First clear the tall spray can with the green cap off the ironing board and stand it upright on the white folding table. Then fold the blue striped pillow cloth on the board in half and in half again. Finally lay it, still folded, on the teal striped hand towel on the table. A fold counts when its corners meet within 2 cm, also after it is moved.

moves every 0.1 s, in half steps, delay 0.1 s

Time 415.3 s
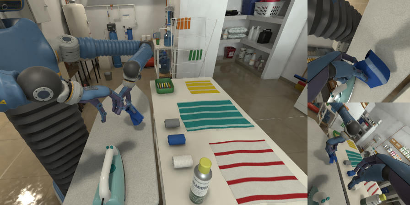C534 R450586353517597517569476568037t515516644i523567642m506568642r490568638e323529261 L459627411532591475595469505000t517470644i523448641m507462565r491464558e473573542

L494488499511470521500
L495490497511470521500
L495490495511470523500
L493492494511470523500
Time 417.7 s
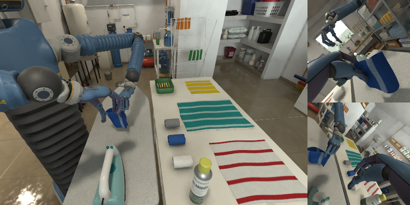C534 R450585353517597517569476568037t515516644i523567642m506568642r490568638e323529262 L447628406491589456512545588000t516470644i523449641m506462565r491464558e455561568

L491500496495486505500
L491498496493488504500
L492498498
hold
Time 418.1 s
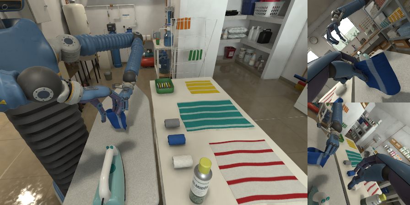C534 R450586353517597517569476568037t515516644i523567642m506568642r490568638e323529262 L446629406493586450501550587000t516470644i523449640m506462565r491464558e454561569

hold
hold
hold
L494498499500498500500
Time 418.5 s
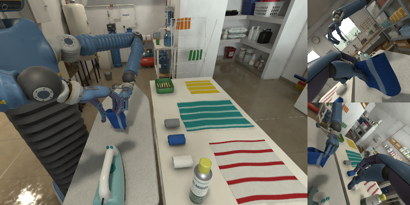C534 R450586353517597517569476568037t515516644i523567642m506568642r490568638e323529262 L446629406493586450501550587000t516470644i523449640m506462565r491464558e454561569

L492498498
hold
L494498499
hold
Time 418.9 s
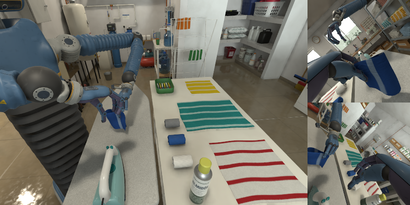C534 R450586353517597517569476568037t515516644i523567642m506568642r490568638e323529262 L446629405493586450500550587000t516470644i523449640m506462565r491464558e454561569

hold
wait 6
Re506504500 Le500512500
hold
hold
